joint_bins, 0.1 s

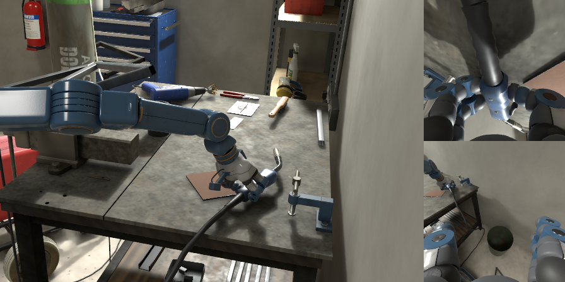R joints 9 -7 -2 145 108 27 -60, 422 -157 292, 77 47 -42, 52 -85 -1, 115, tips 0 -72 116, 15 70 117, -15 70 117. L joints 2 79 -76 49 69 44 -78, 680 485 43, 42 26 -87, -84 47 -27, 30, tips 0 28 107, 15 -25 110, -16 -24 109. Torso joints 201. Camera 785 -528 624, -18 90 -40, 97 22 5

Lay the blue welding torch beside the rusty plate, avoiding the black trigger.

128 128 128 128 128 128 128 255 128 128 128 128 128 128 128 128 128 129 130 129 127 128 126 128 34 128 128 128 128 128 128 128 128 128 128
